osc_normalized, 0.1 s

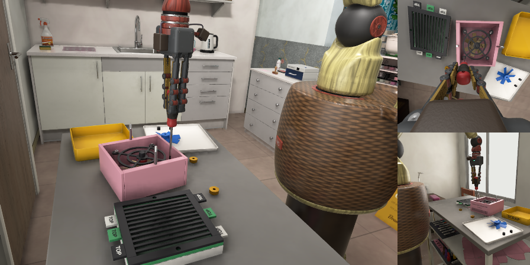R 550 165 235, 0 1 -100, 60 -80 -1, 29. Camera 510 848 434, -4 -93 -37, -100 2 7

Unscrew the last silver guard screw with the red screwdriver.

[-0.003, -0.001, 0.000, -0.009, -0.009, 0.349, 0.69]
